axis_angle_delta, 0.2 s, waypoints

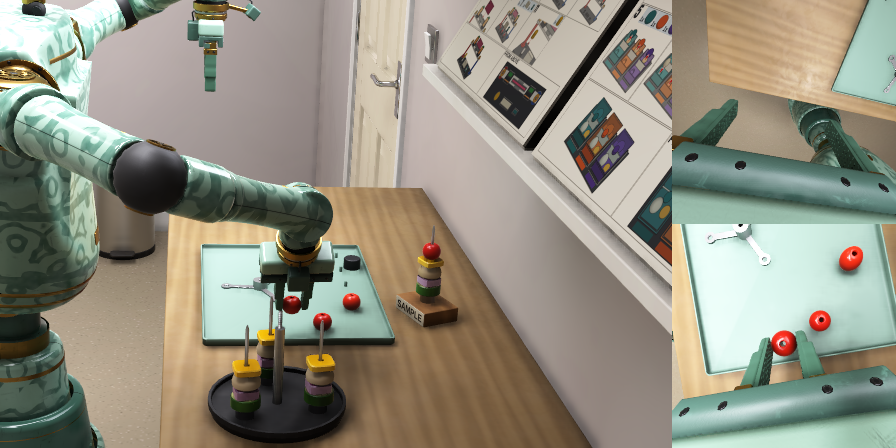R 475 -216 66, 0 46 -89, 100 2 2, 30. L 348 343 302, 0 0 -100, 0 -100 0, 110. Base. Camera 312 -1795 771, 13 93 -34, 99 -12 5

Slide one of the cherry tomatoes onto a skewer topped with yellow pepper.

right position: 0.4 -8.7 5.2; rotation: -0.41 0.90 0.17 0.8; gripper: 2.0
left position: 0.0 0.0 0.0; rotation: 0.72 -0.70 0.04 0.1
base: 0.0 0.0 0.0
